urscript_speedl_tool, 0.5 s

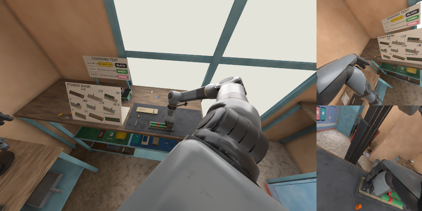R 95 691 405, 3 100 -6, -32 -5 -95, 4, tips 16 36 124, 25 62 126, 6 51 122, -14 43 56. L -467 291 148, 0 100 0, 70 0 -72, 96, tips 17 13 122, 29 -106 123, 6 -107 125, -18 -107 121. Base. Head -44 49. Camera 1580, 0 75 66, 100 0 0

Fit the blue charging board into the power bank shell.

speedl(in_tool([0.000, -0.002, 0.003, -0.02, -0.03, 0.00]), a=5) # right
rq_move(255) # right
set_thumb([0.000, 0.000, 0.000]) # right
set_index([0.000, 0.000, 0.000]) # right
set_middle([0.000, 0.000, 0.000]) # right
set_ring([0.000, 0.000, 0.000]) # right
speedl(in_tool([0.000, 0.000, 0.000, 0.00, 0.00, 0.00]), a=5) # left
rq_move(0) # left
set_thumb([0.000, 0.000, 0.000]) # left
set_index([0.000, 0.000, 0.000]) # left
set_middle([0.000, 0.000, 0.000]) # left
set_ring([0.000, 0.000, 0.000]) # left
set_base([0.000, 0.000, 0.000])
set_head([0.00, 0.00])
